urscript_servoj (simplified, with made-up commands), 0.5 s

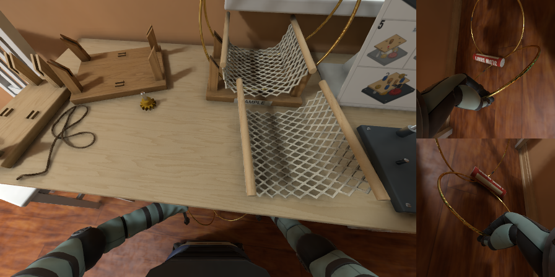R joints 40 13 -15 28 37 -29 -36, 414 -262 157, -26 -35 -90, 68 59 -43, 0, tips 11 43 102, 17 39 104, 4 40 105. L joints 44 24 -63 69 27 -62 40, 408 130 239, -21 44 -87, -68 57 46, 0, tips 10 -42 103, 18 -41 105, 3 -43 106. Torso joints 26. Base. Head 0 32. Camera 324 0 1064, 49 0 -87, 0 -100 0
right: servoj([0.6916, 0.2272, -0.2690, 0.4914, 0.6481, -0.5033, -0.6346])
right: rq_move(255)
right: set_thumb([0.011, 0.043, 0.102])
right: set_index([0.017, 0.039, 0.104])
right: set_middle([0.004, 0.040, 0.105])
left: servoj([0.7614, 0.4116, -1.0982, 1.1971, 0.4764, -1.0756, 0.6899])
left: rq_move(255)
left: set_thumb([0.010, -0.042, 0.103])
left: set_index([0.018, -0.041, 0.105])
left: set_middle([0.003, -0.043, 0.106])
set_torso([0.026])
set_base([0.000, 0.000, 0.0000])
set_head([0.0002, 0.5593])

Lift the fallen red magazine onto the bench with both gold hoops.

right: servoj([0.6881, 0.2282, -0.2683, 0.4992, 0.6444, -0.5084, -0.6279])
right: set_thumb([0.010, 0.061, 0.091])
right: set_index([0.016, 0.027, 0.098])
right: set_middle([0.004, 0.031, 0.100])
left: servoj([0.7535, 0.3865, -1.0793, 1.2157, 0.4701, -1.1441, 0.7511])
left: set_thumb([0.012, -0.054, 0.098])
left: set_index([0.017, -0.032, 0.101])
left: set_middle([0.004, -0.037, 0.103])
set_base([0.000, 0.000, 0.0001])
set_head([0.0022, 0.5607])
